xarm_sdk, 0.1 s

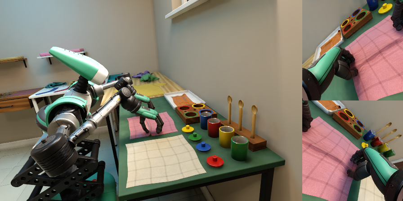R 490 -262 794, 3 1 -100, 100 -4 3, 32, tips 16 26 123, 21 74 125, 4 72 125, -12 71 122, -28 72 109. L 497 -67 795, 2 -1 -100, -100 4 -2, 31, tips 15 -26 124, 21 -72 126, 4 -72 125, -13 -69 121, -27 -72 110. Base. Camera 376 -1005 1189, 16 94 -31, 97 -20 -11
right.set_servo_cartesian([489.9, -261.5, 794.4, 178.6, -0.7, 87.5])
right.set_gripper_position(283)
right.move_thumb(15.6, 25.6, 123.3)
right.move_index(21.3, 73.5, 125.2)
right.move_middle(4.3, 71.7, 125.2)
right.move_ring(-12.2, 70.6, 121.8)
right.move_little(-27.9, 72.4, 109.2)
left.set_servo_cartesian([496.5, -66.6, 794.7, -178.7, -0.7, -92.6])
left.set_gripper_position(271)
left.move_thumb(15.4, -26.2, 123.7)
left.move_index(20.7, -71.8, 125.6)
left.move_middle(4.3, -71.8, 125.5)
left.move_ring(-12.6, -69.2, 121.4)
left.move_little(-27.5, -71.6, 109.7)
base.move(0.0, 0.0, 0.0)

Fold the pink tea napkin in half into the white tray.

right.set_servo_cartesian([488.0, -261.9, 787.6, 179.0, -0.6, 87.6])
right.set_gripper_position(34)
right.move_thumb(17.6, 48.6, 116.3)
right.move_index(20.3, 58.5, 122.2)
right.move_middle(4.3, 64.7, 123.2)
right.move_ring(-12.2, 67.7, 121.8)
right.move_little(-27.0, 69.5, 109.2)
left.set_servo_cartesian([495.7, -66.0, 788.0, -179.1, -0.3, -92.6])
left.set_gripper_position(126)
left.move_thumb(16.4, -35.2, 121.7)
left.move_index(20.7, -64.8, 124.6)
left.move_middle(4.3, -67.9, 124.5)
left.move_ring(-12.6, -66.6, 121.4)
left.move_little(-27.5, -68.4, 109.6)
base.move(-0.1, 0.0, 0.0)
